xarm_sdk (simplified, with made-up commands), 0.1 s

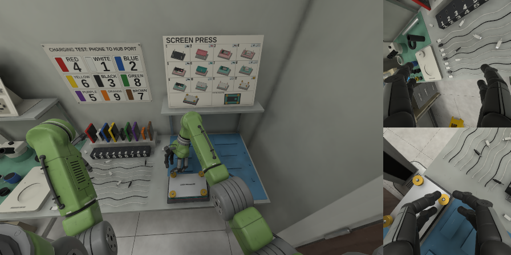R 485 108 115, -31 34 -89, 73 68 0, 21, tips 18 -18 147, 18 18 146, -18 29 146, -18 -29 147. L 417 505 223, 19 47 -86, -26 -82 -51, 126, tips 18 74 147, 18 -74 146, -18 -74 146, -18 74 147. Base. Camera 117 5 715, 74 3 -68, 4 -100 0
right.set_servo_cartesian([484.8, 107.6, 114.7, 180.0, -27.3, 132.8])
right.set_gripper_position(140)
right.move_thumb(18.3, -18.5, 146.8)
right.move_index(18.4, 18.3, 146.4)
right.move_middle(-18.4, 29.4, 146.5)
right.move_ring(-18.4, -29.5, 146.6)
left.set_servo_cartesian([417.3, 505.2, 223.4, -149.6, -2.2, -18.7])
left.set_gripper_position(850)
left.move_thumb(18.4, 74.1, 146.6)
left.move_index(18.4, -73.9, 146.4)
left.move_middle(-18.4, -74.3, 146.5)
left.move_ring(-18.4, 74.0, 146.6)
base.move(0.0, 0.0, 0.0)

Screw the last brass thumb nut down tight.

right.set_servo_cartesian([484.1, 107.2, 115.6, 180.2, -24.9, 150.7])
right.set_gripper_position(142)
right.move_thumb(18.3, -18.6, 146.8)
right.move_index(18.4, 18.5, 146.5)
right.move_middle(-18.4, 29.7, 146.5)
right.move_ring(-18.4, -29.7, 146.7)
left.set_servo_cartesian([417.2, 505.1, 223.2, -149.7, -2.3, -18.7])
left.move_thumb(18.4, 74.0, 146.6)
left.move_index(18.4, -73.7, 146.5)
left.move_middle(-18.4, -74.1, 146.5)
left.move_ring(-18.4, 74.1, 146.5)
base.move(-0.1, 0.0, 0.0)
